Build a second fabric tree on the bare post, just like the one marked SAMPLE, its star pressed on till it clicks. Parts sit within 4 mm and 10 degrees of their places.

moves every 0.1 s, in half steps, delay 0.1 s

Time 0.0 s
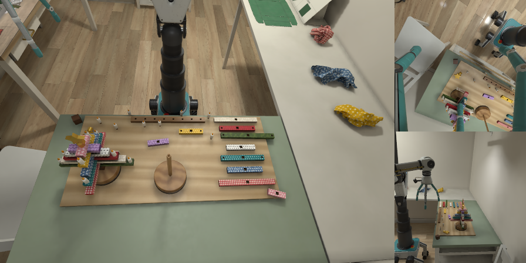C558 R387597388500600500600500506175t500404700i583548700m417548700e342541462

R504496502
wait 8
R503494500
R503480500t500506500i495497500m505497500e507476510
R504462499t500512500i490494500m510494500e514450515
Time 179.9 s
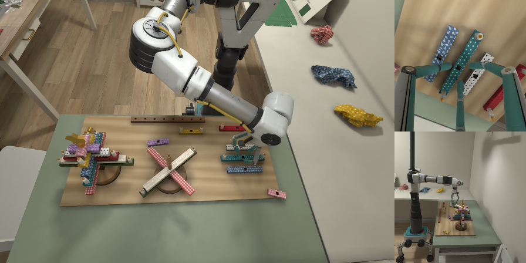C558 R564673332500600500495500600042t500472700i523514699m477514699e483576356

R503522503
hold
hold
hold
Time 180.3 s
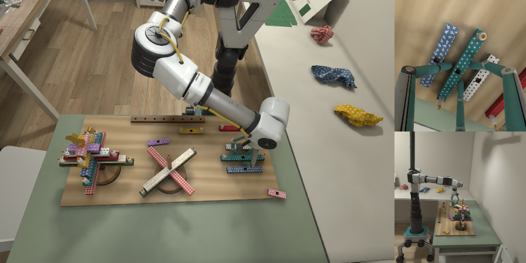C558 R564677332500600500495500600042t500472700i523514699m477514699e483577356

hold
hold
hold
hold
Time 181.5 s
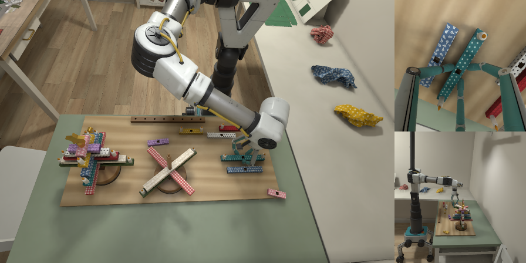C558 R564677332500600500495500600029t500478699i518511699m483511700e483577356

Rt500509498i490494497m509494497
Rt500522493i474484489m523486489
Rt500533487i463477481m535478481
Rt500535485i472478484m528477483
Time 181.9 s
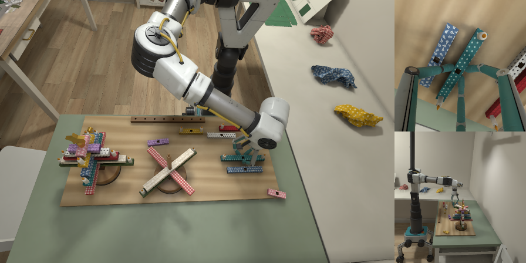C558 R564677332500600500495500600013t500480699i505508695m496508695e483577356

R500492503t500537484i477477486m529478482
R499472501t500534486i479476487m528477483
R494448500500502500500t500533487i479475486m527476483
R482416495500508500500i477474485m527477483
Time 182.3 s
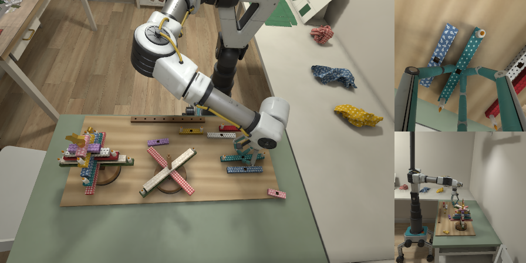C558 R564675332500600500495500600012t500481698i506508696m498509695e482576356

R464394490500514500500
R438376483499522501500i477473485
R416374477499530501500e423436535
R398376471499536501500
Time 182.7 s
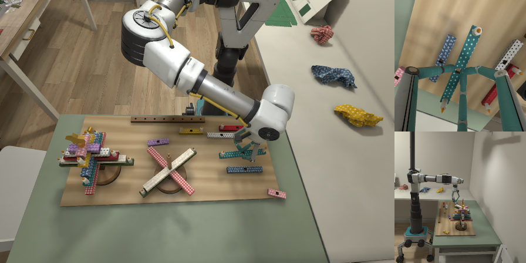C558 R557658330500600500504500600012t500481698i507507696m500508695e473566359

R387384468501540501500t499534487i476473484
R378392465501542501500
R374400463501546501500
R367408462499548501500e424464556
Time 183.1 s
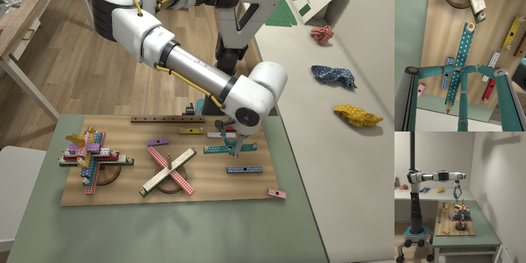C558 R538640324500600499526501597014t500481698i511505697m505508693e459559367

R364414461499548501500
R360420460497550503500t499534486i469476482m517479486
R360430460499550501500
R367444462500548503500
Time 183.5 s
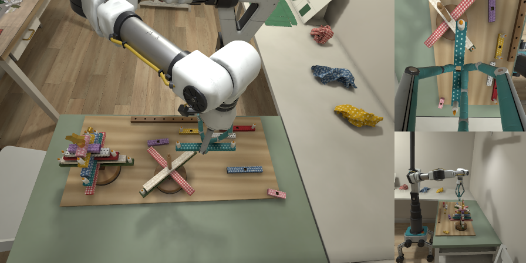C558 R516626317499600499551502586016t500481698i513504697m508507692e448554377

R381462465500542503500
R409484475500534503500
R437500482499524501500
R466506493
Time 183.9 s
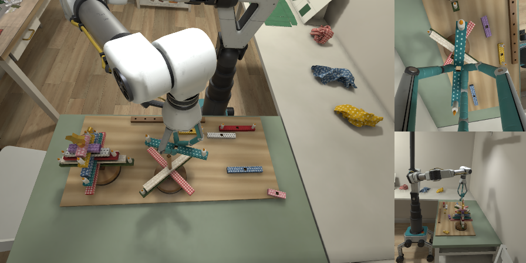C558 R497621311499600499570502572016t500481698i513504697m508507692e442555381

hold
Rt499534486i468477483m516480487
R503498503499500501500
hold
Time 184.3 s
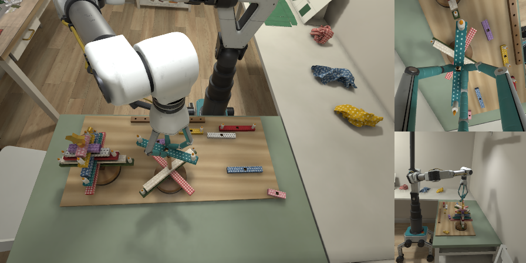C558 R494622310499600499572502569016t500481698i513504697m508507692e441555382

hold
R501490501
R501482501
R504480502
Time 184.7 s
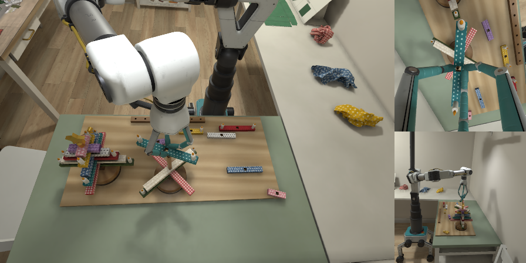C558 R494622310498600498572502569016t500481698i513504698m508507692e441555382

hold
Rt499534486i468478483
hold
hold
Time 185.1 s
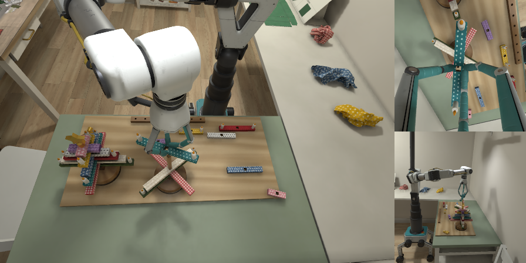C558 R494620310498600498572502569016t500481698i513504698m508507692e442554382

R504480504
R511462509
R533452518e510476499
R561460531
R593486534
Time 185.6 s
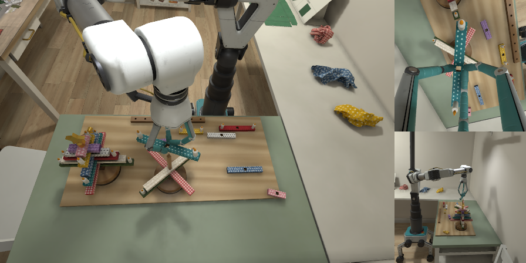C558 R497615311498600498572503569016t500481698i513504698m508507692e443551382

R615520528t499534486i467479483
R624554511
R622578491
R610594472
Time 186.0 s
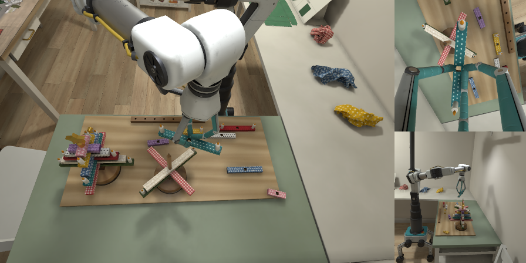C558 R514618315498600498572503569016t500481698i513504698m508507692e452551374

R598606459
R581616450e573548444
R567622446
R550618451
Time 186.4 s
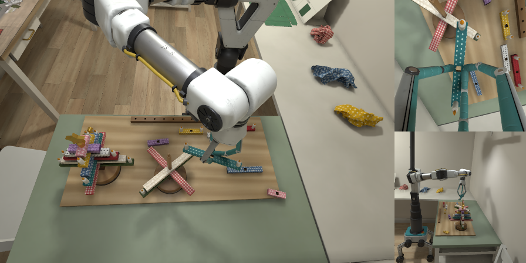C558 R530636308498600499572502569016t500481698i513504698m508507692e464558365

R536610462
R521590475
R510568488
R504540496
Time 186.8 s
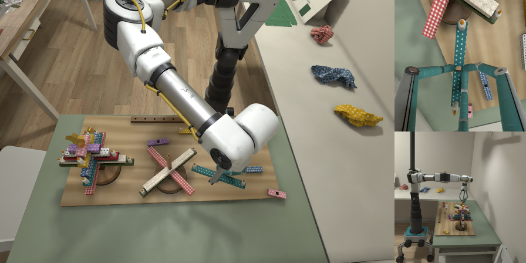C558 R535654302498600499572502569016t500481698i513504698m508507692e471567360

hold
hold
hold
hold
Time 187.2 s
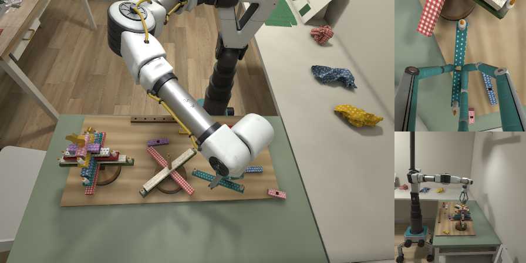C558 R535658301498600498572503569016t500481698i513504698m508507692e471568360

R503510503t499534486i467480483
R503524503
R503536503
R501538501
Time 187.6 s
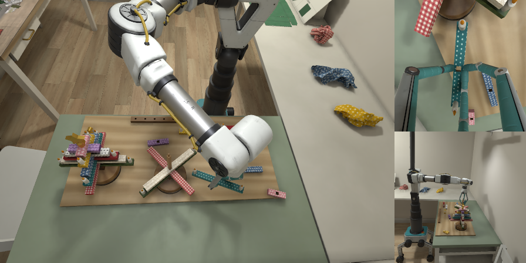C558 R535661301498600498572502569016t500481698i513504698m508507692e471570360

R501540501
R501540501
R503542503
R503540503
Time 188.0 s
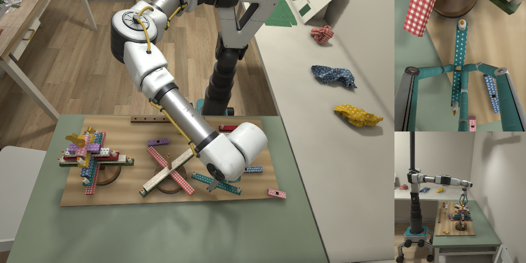C558 R535668301498600498572503569016t500481698i513504698m508507692e472573359

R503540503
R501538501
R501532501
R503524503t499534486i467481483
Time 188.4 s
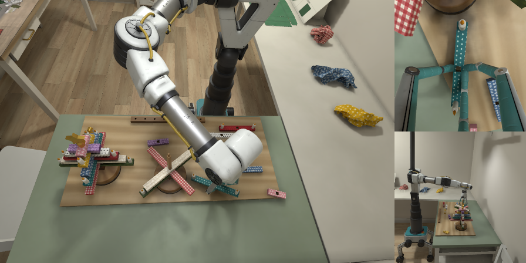C558 R535675301498600498572502569016t500481698i513504698m508507692e473577359

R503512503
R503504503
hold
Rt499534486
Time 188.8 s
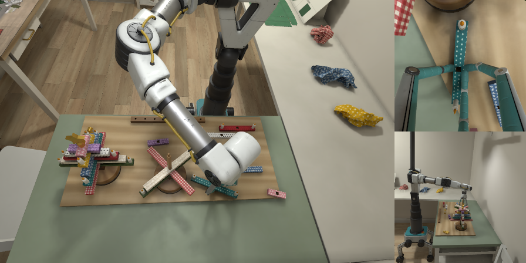C558 R536677301498600498572503569016t500481698i513504698m508507692e473578359

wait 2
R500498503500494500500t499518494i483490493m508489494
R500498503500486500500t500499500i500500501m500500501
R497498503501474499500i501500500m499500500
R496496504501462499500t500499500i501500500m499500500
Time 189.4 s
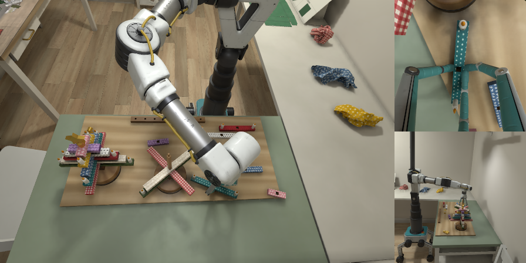C558 R535677301498600498569503572019t500479698i514506699m507509693e472578359

R494496505501452499500t500500499i501500499m498500499
R494498505501448499500t500499499i501500499m497500500
R494498505503452500500t500492500i508505500m484504503
R496498504503462500500t500490501i509508501m475508506
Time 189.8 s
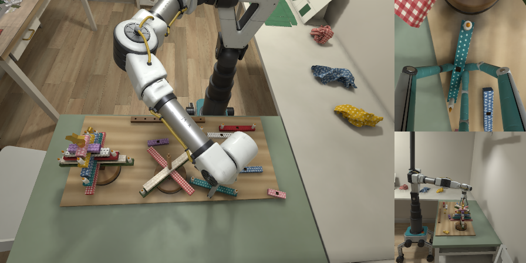C558 R534677302499600499548501587022t500476698i516507698m504510693e471579360

R498498504501476499500t500493501i506506501m476505505
Rt500500501m487501503e500498500
Rt500504501
R501496501500498500500t500505501m498499501
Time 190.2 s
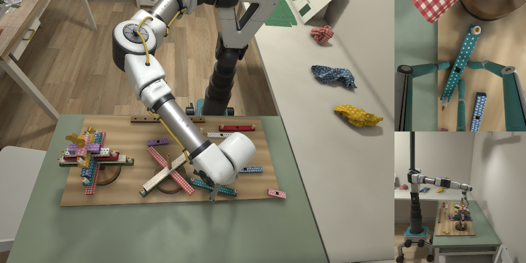C558 R534677302500600500536500593044t500469699i524513699m478515699e471578360

Rt500503500
hold
hold
R499498501500488500500
